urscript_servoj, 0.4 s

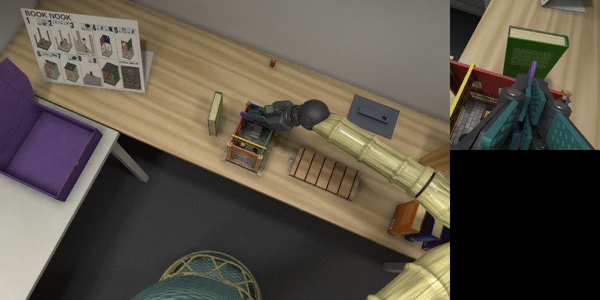R joints 85 46 82 110 101 39 -27, 709 0 236, 10 68 -73, 99 -14 0, 3. Torso joints 768. Base. Camera 251 -23 1332, 28 8 -96, 27 -96 0
servoj([1.4771, 0.7998, 1.4263, 1.9204, 1.7550, 0.6858, -0.4712])
rq_move(248)
set_torso([0.768])
set_base([0.000, 0.000, 0.0000])

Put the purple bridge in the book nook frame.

servoj([1.4664, 0.7967, 1.4198, 1.9137, 1.7487, 0.6760, -0.4778])
rq_move(255)
set_base([0.000, 0.000, 0.0002])
